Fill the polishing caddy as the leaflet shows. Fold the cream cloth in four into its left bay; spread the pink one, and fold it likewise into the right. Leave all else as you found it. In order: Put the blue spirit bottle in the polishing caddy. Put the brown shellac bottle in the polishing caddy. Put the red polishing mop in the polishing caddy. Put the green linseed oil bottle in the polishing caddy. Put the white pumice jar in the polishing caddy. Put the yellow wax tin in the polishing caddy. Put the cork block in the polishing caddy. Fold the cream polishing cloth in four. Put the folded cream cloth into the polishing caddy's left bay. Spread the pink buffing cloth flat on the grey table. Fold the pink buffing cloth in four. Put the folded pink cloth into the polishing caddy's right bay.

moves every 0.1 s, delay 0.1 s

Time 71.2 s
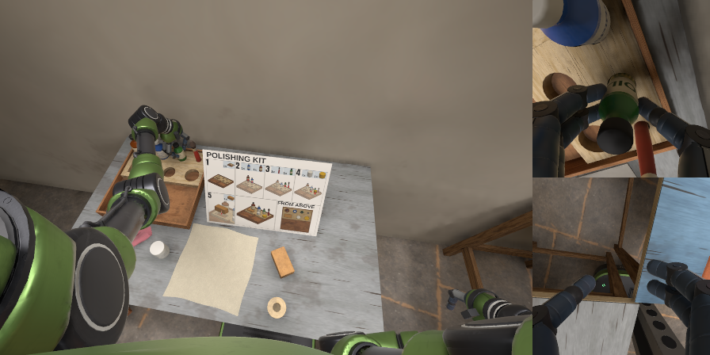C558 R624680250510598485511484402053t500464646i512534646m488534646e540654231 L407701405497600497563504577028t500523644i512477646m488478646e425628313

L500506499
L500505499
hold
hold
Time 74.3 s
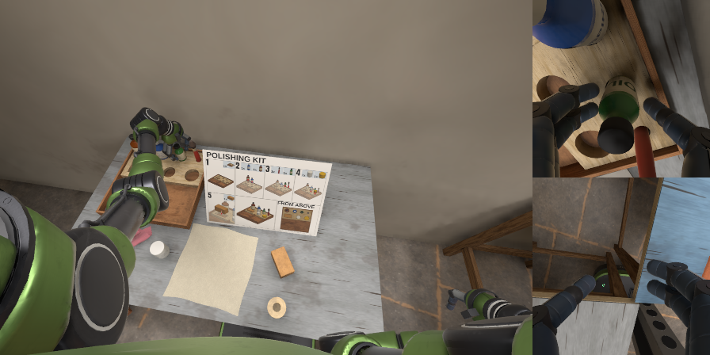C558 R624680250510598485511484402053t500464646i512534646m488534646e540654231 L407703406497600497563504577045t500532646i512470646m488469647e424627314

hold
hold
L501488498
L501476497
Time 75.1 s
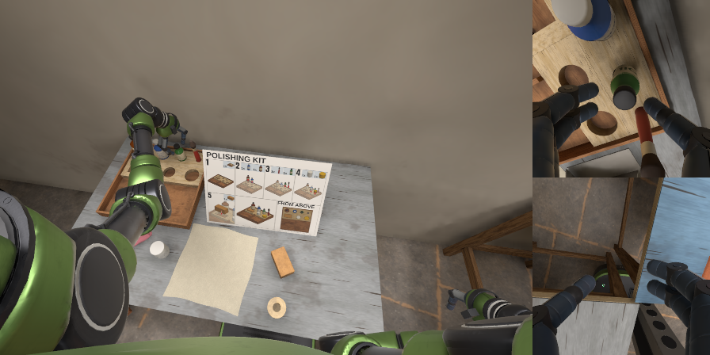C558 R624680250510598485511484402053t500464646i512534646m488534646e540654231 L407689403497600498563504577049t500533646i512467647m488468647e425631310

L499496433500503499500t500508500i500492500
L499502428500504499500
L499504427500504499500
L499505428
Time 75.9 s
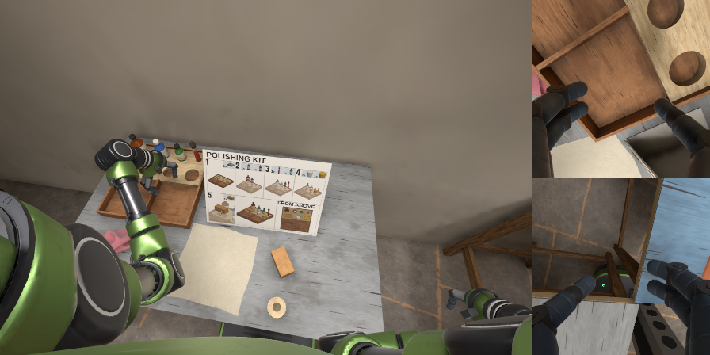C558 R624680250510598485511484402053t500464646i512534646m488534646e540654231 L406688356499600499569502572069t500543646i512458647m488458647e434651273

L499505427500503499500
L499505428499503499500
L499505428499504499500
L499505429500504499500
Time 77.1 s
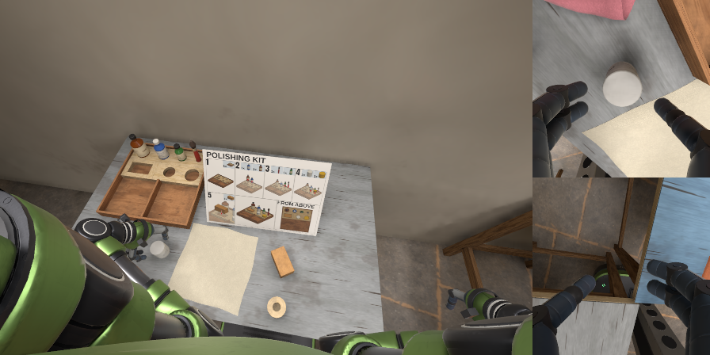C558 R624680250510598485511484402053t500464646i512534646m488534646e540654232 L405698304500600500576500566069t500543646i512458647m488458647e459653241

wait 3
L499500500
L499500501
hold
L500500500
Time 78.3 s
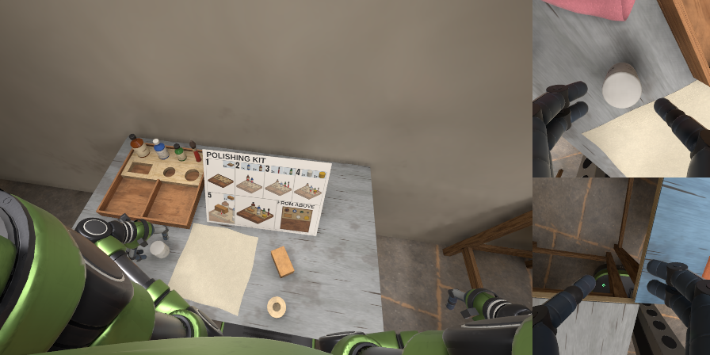C558 R624680250510598485511484402053t500464646i512534646m488534646e540654232 L405699305500600500576500566069t500543646i512458647m488458647e459653241

L500523500
L500515499
hold
hold
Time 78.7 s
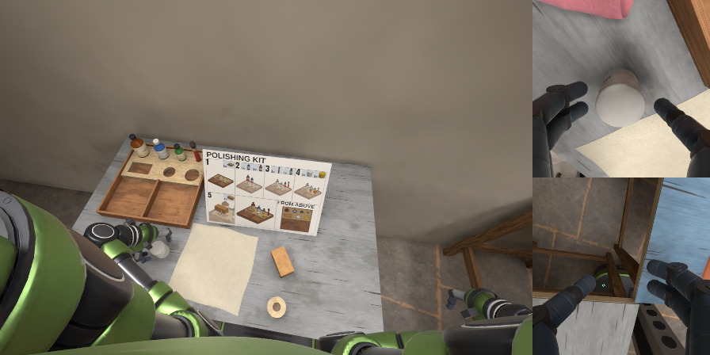C558 R624680250510598485511484402053t500464646i512534646m488534646e540654232 L405707305501600500576499565069t500543646i512458647m488458647e459653241

L500500500t500496500i500504500m500504500
Lt500488500i500512500m500512500
Lt500488500m500512500
Lt500488500i500512500m500512500
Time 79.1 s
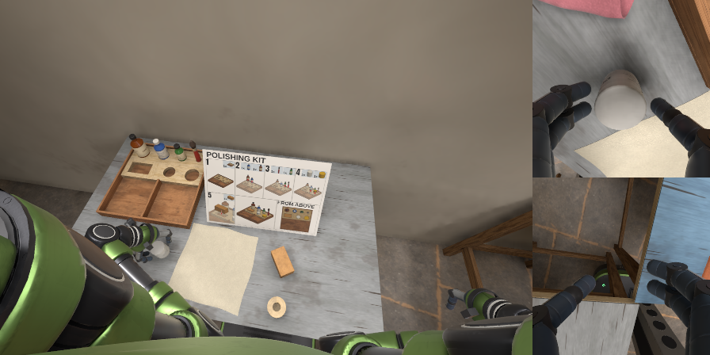C558 R624680250510598485511484402053t500464646i512534646m488534646e540654232 L405708305500600500576499565056t500537646i512464647m488464647e459653240

Lt500497499i500502499m500502499
Lt500492498i500506499m500506499
Lt500488497i500509498m500509498
Lt500485496i500513497m500512497
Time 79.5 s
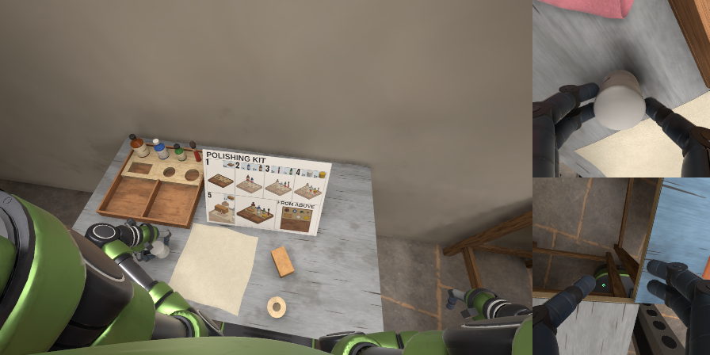C558 R624680250510598485511484402053t500464646i512534646m488534646e540654232 L405708305500600500576499565042t500529645i512470647m488470646e459653240

hold
Lt500486496i500513497m500513497
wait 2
L500488499
L500476500
L500465502500501500500
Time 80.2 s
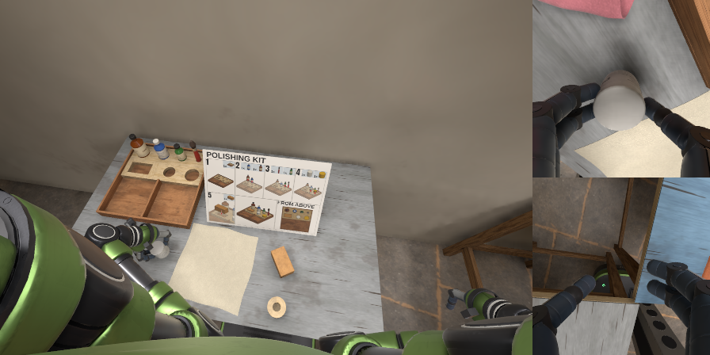C558 R624680250510598485511484402053t500464646i512534646m488534646e540654232 L405707305500600500576499566040t500528645i512471646m488471646e459653240

L499461506500502500500
L498464518500504500500
L496470532500506500500
L494482548500509500500
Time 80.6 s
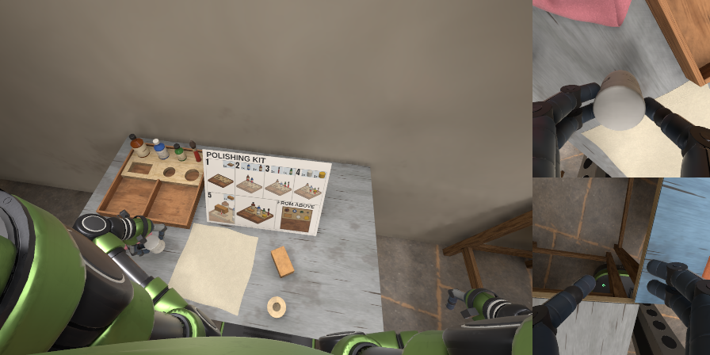C558 R624680250510598485511484402053t500464646i512534646m488534646e540654232 L405694308500600501577500564040t500528645i512471646m488471646e456654242

L493493559500511500500
L493501566500512500500
L493503568500512500500
L492503568500513500500
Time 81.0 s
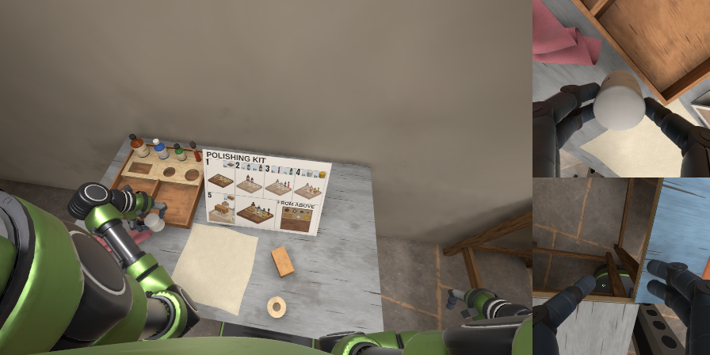C558 R624680250510598485511484402053t500464646i512534646m488534646e540654232 L403690327500600500584500554040t500528645i512471646m488471646e443655254

L492503568501513500500
L492503567501513500500
L493503567501512500500
L493502567501512500500
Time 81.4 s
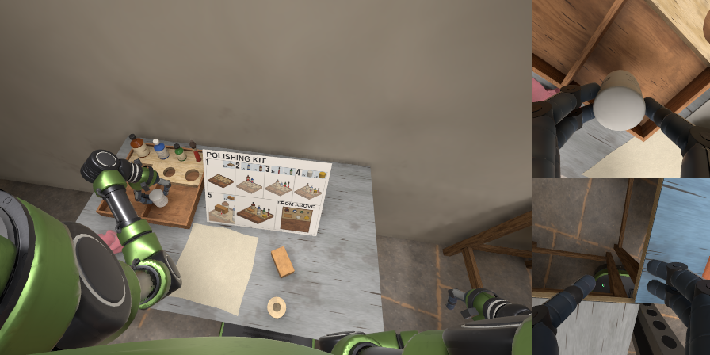C558 R624680250510598485511484402053t500464646i512534646m488534646e540654231 L400692351500600499592501540040t500528645i512471646m488471646e431651273

L493502567501512500500
L493502564501512500500
L494504557501511500500
L496508541501508500500
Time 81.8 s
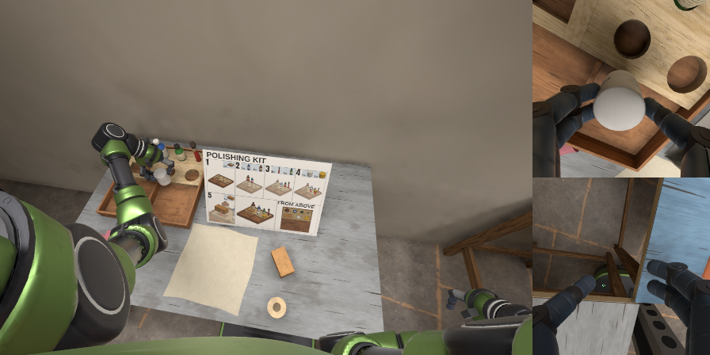C558 R624680250510598485511484402053t500464646i512534646m488534646e540654231 L397694375500600499597500526040t500528645i512471646m488471646e422640295

L497512524501505500500
L499510510
hold
hold
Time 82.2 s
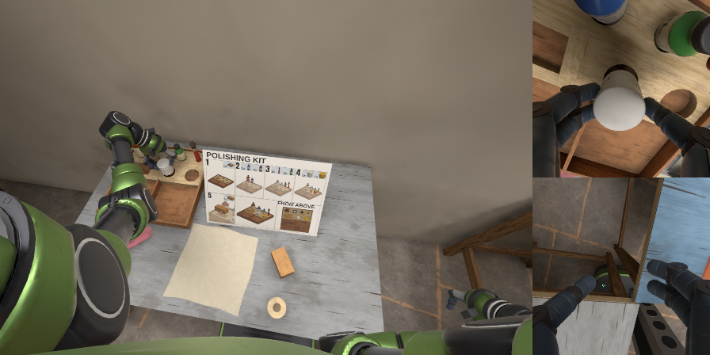C558 R624680250510598485511484402053t500464646i512534646m488534646e540654231 L396697386500600499598500518040t500528645i512471646m488471646e417630307

hold
hold
L500499499
L500501499500500501500
L501504499
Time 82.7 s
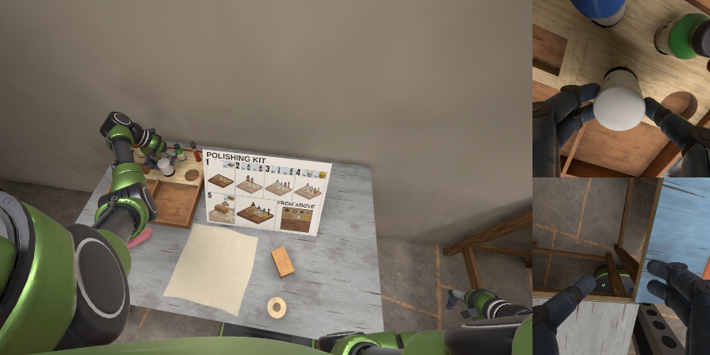C558 R624680250510598485511484402053t500464646i512534646m488534646e540654231 L396698387500600500598500518040t500528645i512471646m488471646e417630307

L501505499499500501500
L501506499
L501505499500500501500
L501505499
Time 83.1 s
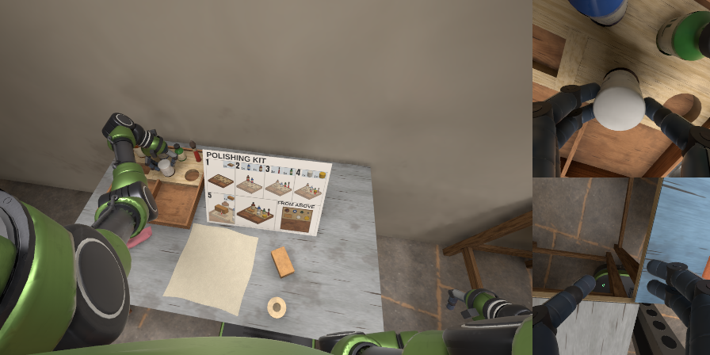C558 R624680250510598485511484402053t500464646i512534646m488534646e540654231 L396700387499600499598501518040t500528645i512471646m488471646e417630308

L501505499
L500505499
L500505499
L500506499
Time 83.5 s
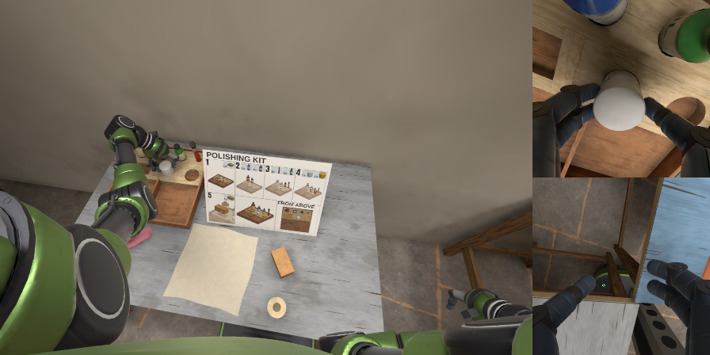C558 R624680250510598485511484402053t500464646i512534646m488534646e540654231 L396702387499600499598502518040t500528645i512471646m488471646e418630308

L500506499
L500506499
L501506499
L501505499
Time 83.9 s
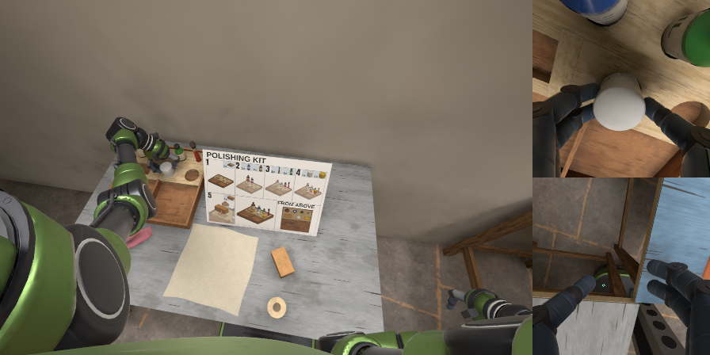C558 R624680250510598485511484402053t500464646i512534646m488534646e540654231 L396705387499600499598502518040t500528645i512471646m488471646e417629308

L501503499
hold
hold
hold
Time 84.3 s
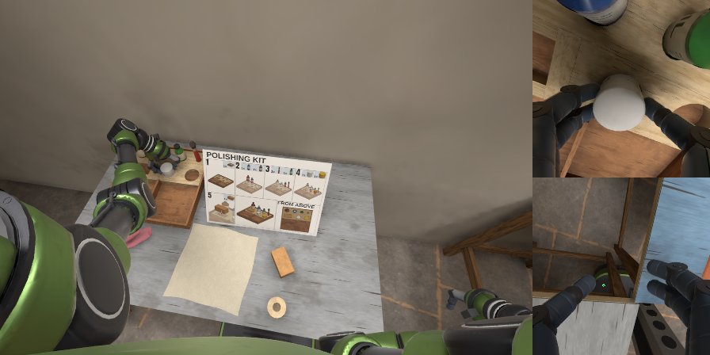C558 R624680250510598485511484402053t500464646i512534646m488534646e540654232 L396706387498600499598502518040t500528645i512471646m488471646e417628309

L500499499
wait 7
Lt500491498i500509498m500509498
Lt500497500i500503500m500503500
Lt500501500i500499500m500499500
Lt500502500i500498500m500498500
Lt500503500i500497500m500497500
Lt500504500i500496500m500495500
Lt500507500i500494500m500493500
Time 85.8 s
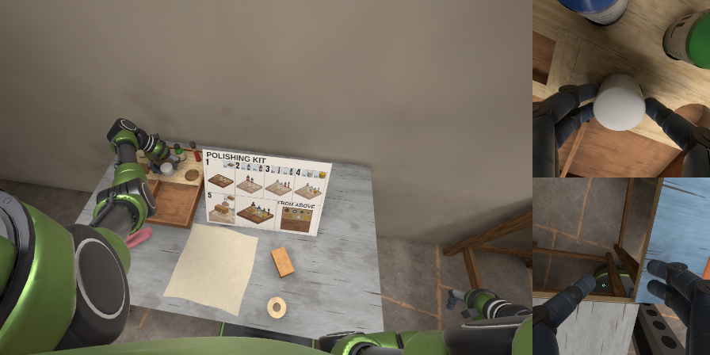C558 R624680250510598485511484402053t500464646i512534646m488534646e540654231 L396706387498600499598502518045t500531645i512469647m488469646e417628309

Lm500495500
hold
hold
hold
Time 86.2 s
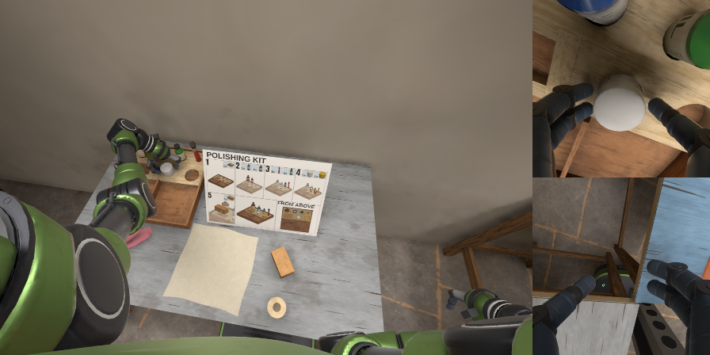C558 R624680250510598485511484402053t500464646i512534646m488534646e540654231 L396706387498600499598502518057t500538645i512463647m488463646e417628309

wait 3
L501498499
hold
L501498498
hold
hold
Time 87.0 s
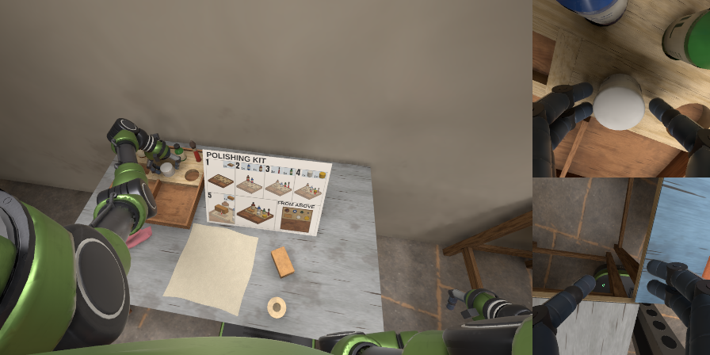C558 R624680250510598485511484402053t500464646i512534646m488534646e540654231 L396706387498600499598502518057t500538645i512463647m488463646e417629309

hold
L501487498
L500477494500498500500t500505500i500496500m500495500
L494475476500492500500t500511500i500490500m500489500
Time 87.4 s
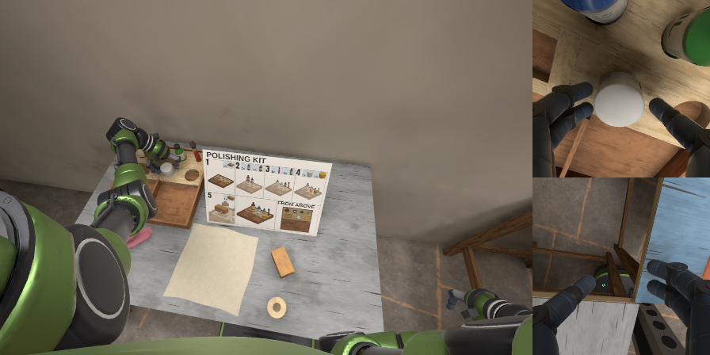C558 R624680250511598485511484402053t500464646i512534646m488534646e540654231 L396704386498600499598502519058t500538645i512463647m488463646e417629308

L489481455500485500500i500490500
L485490438500480499500
L482495430500477499500
L481500427500476500500
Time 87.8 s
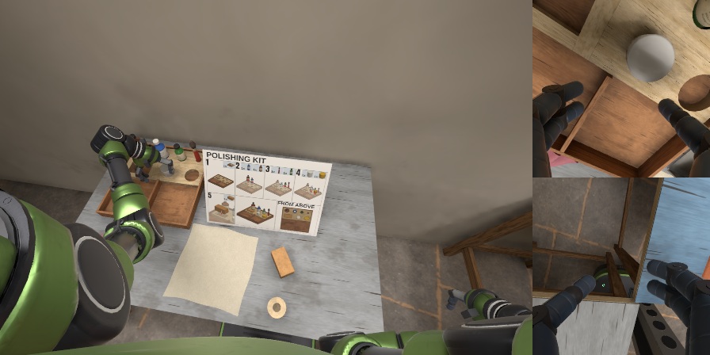C558 R624680250510598485511484402053t500464646i512534646m488534646e540654231 L392698371499600499593501536078t500548645i512453647m488453646e420640294

L481501427500476500500
L482502427500475500500
L482502428500475500500
L481502427500476500500
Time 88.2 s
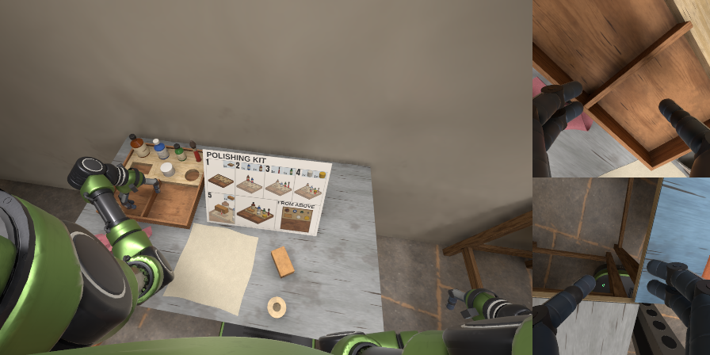C558 R624680250511598485511484402053t500464646i512534646m488534646e540654231 L385698346499600500579500562079t500548645i512453647m488453646e427650273

L481501428500476500500
L481501428499476500500
L481502428499476500500
L481502428499476500500
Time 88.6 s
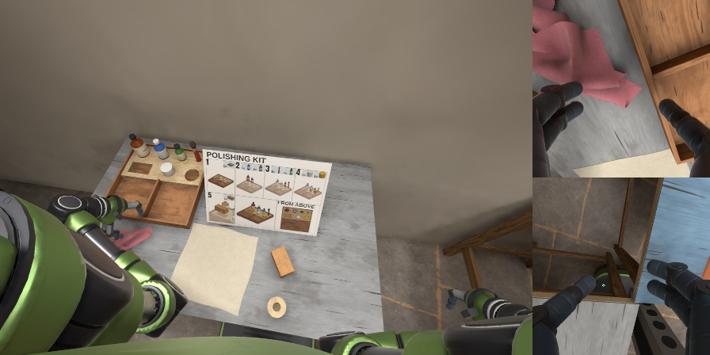C558 R624680250510598485511484402053t500464646i512534646m488534646e540654232 L378699321500600500557500582079t500548645i512453647m488453646e436654258

L481502428500476500500
L482502430500476500500
L483502434499478500500
L486502446499482500500
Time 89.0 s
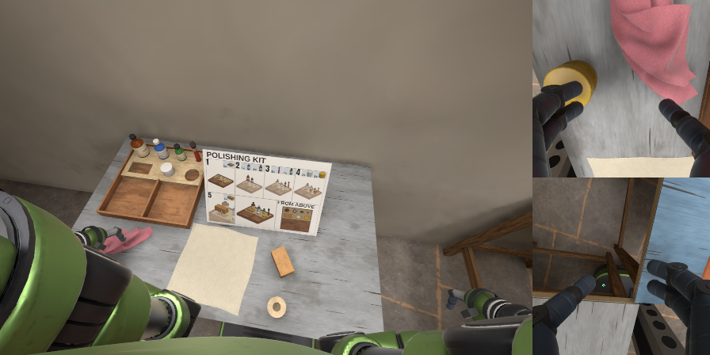C558 R624680250510598485511484402053t500464646i512534646m488534646e540654232 L372699296501600501531499595079t500548645i512453647m488453646e446655251

L489501460499487500500
L494501477499492500500
hold
L499500497
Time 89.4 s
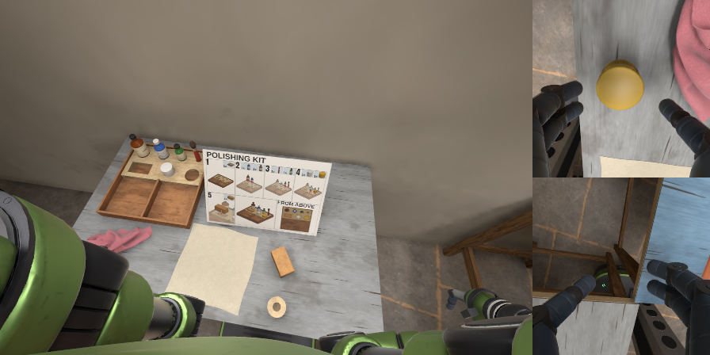C558 R624680250510598485511484402053t500464646i512534646m488534646e540654232 L368700283501600501516499599079t500548645i512453647m488453646e449655250

hold
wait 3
L499500500
hold
hold
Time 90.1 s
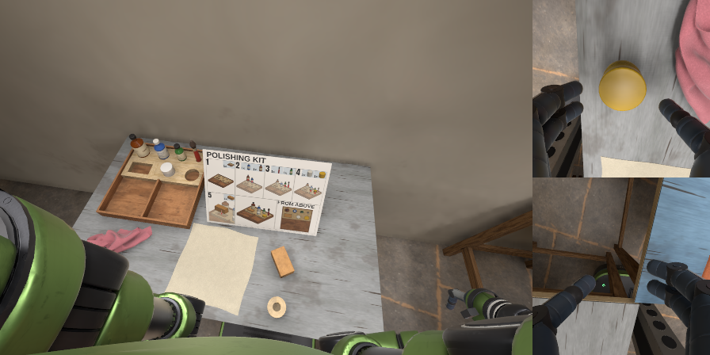C558 R624680250510598485511484402053t500464646i512534646m488534646e540654232 L368700283501600500515500599079t500548645i512453647m488453646e449655250

L500500500
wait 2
L500510500500501501500
L501519500
L501524500
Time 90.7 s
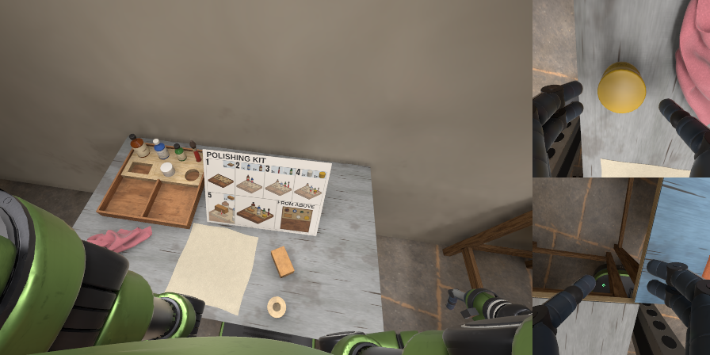C558 R624680250510598485511484402053t500464646i512534646m488534646e540654232 L368702283500600500516500599079t500548645i512453647m488453646e449655250

L501521500
L500514500
hold
hold
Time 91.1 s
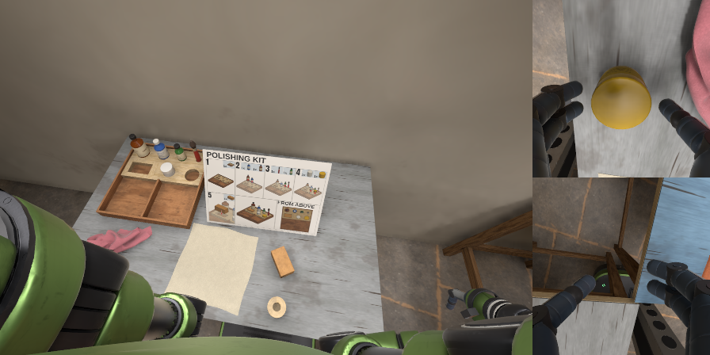C558 R624680250510598485511484402053t500464646i512534646m488534646e540654232 L368708283500600500516500599079t500548645i512453647m488453646e450655250

Lt500494500i500504500m500505500
Lt500487500i500512500m500513500
Lt500487500i500512500
Lt500488500i500512500m500512500
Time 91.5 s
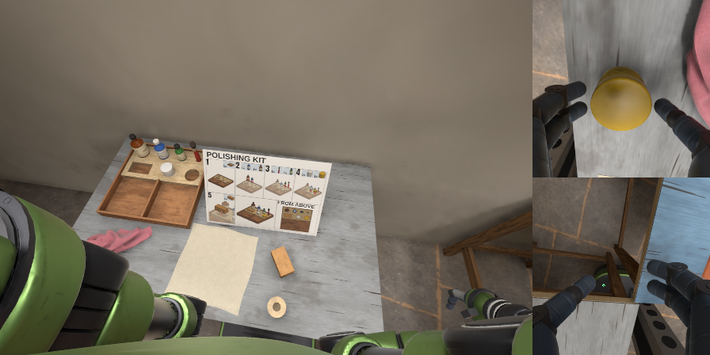C558 R624680250510598485511484402053t500464646i512534646m488534646e540654232 L368709284500600500516500599064t500541645i512459647m488460646e450655250

Lt500495500i500505500m500505500
Lt500500501i500501500m500500501
Lt500495499i500504499m500504499
Lt500488498i500509499m500509499
Lt500484496i500512498m500513498
Lm500512498
Lt500484497i500513498m500513498
L500499499
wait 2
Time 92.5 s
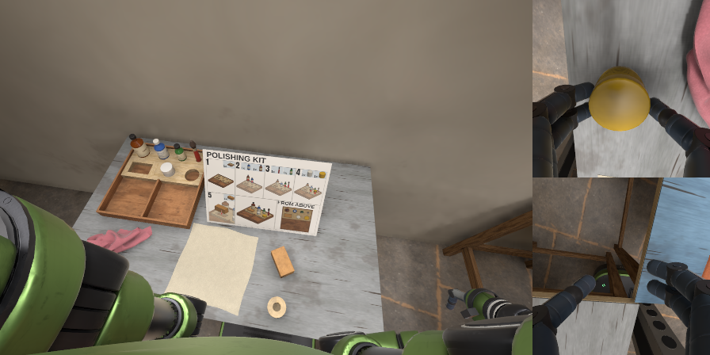C558 R624680250510598485511484402053t500464646i512534646m488534646e540654232 L368709283500600500516500599051t500534645i512465647m488466647e450655250

hold
L500487500
L500475500
L501464502
L504460506500501500500
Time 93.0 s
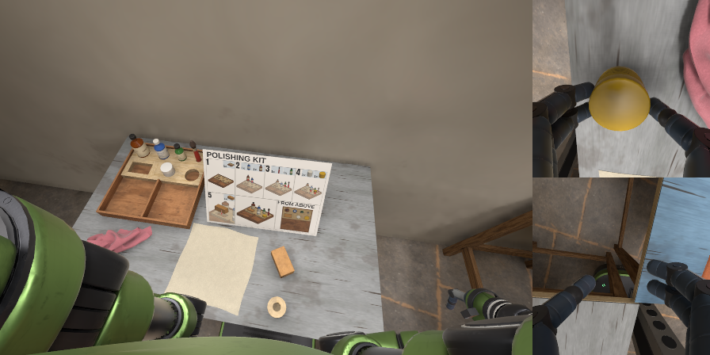C558 R624680250510598485511484402053t500464646i512534646m488534646e540654232 L368705284500600500516500599051t500534645i512465647m488466647e450655250

L510462517500503500500
L516468530500505500500
L524479544500507500500
L529489554500508499500
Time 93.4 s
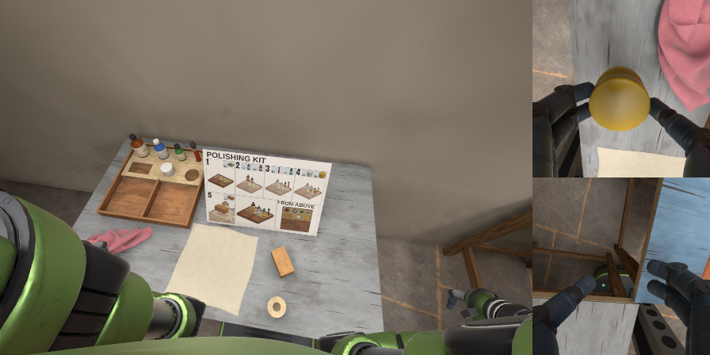C558 R624680250511598485511484402053t500464646i512534646m488534646e540654232 L371692289499600500519500598051t500534645i512465647m488466647e449655250

L533496560500509499500
L533498563501509500500
L534499563501509500500
L534499563501509500500
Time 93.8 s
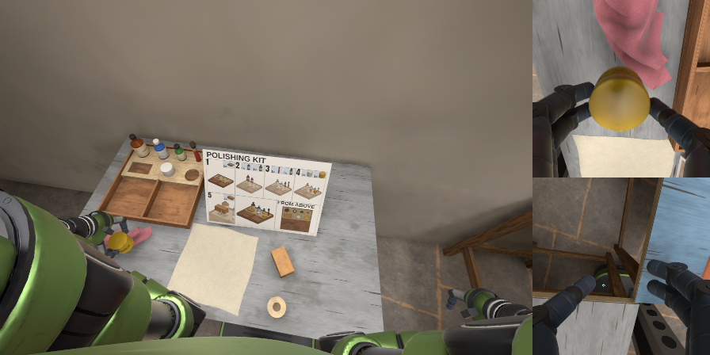C558 R624680250510598485511484402053t500464646i512534646m488534646e540654232 L381690309499600499529501596051t500534645i512465647m488466647e448655250

L534499562501510499500
L534499563501510499500
L534499563501510499500
L534499563501509499500
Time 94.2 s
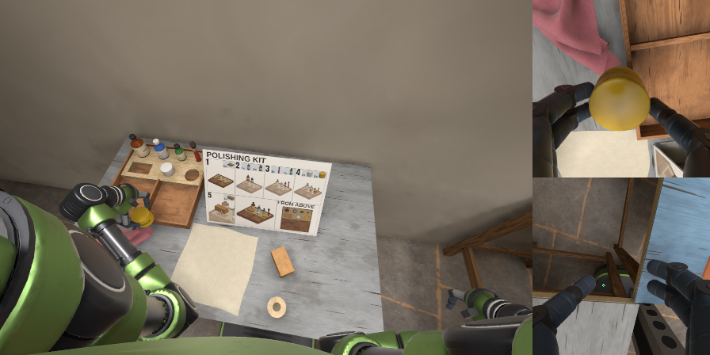C558 R624680250510598485511484402053t500464646i512534646m488534646e540654232 L393689331499600499540501592051t500534645i512465647m488466647e443655254

L533499562501509500500
L533498562502509500500
L534498562501510500500
L534498562501509499500
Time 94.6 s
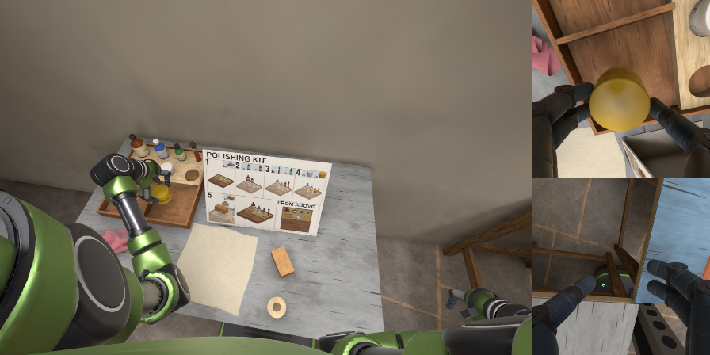C558 R624680250510598485511484402053t500464646i512534646m488534646e540654231 L405689353499600499550501586051t500534645i512465647m488466647e438653265

L532500560501509499500
L529503555501508499500
L523510543501507500500
L516517529501505500500
